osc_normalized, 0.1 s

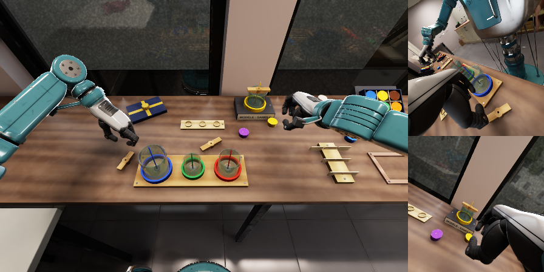R 526 -241 988, 25 21 -95, 97 -11 23, 9, tips 18 30 107, 18 63 108, 6 44 74. L 464 241 947, -11 4 -99, 31 95 0, 19, tips 17 -23 106, 17 -70 108, 6 -44 74. Base. Head 0 51. Camera 132 0 1393, 63 0 -78, 0 -100 0

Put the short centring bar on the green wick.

[0.000, 0.000, 0.000, 0.000, 0.000, 0.000, 0.82, 0.000, 0.000, 0.000, 0.000, 0.000, 0.000, 0.000, 0.000, 0.000, -0.013, 0.029, -0.096, 0.003, 0.001, -0.013, 0.61, 0.000, 0.000, 0.000, 0.000, 0.000, 0.000, 0.000, 0.000, 0.000, 0.000, 0.000, 0.000, 0.000, 0.000]
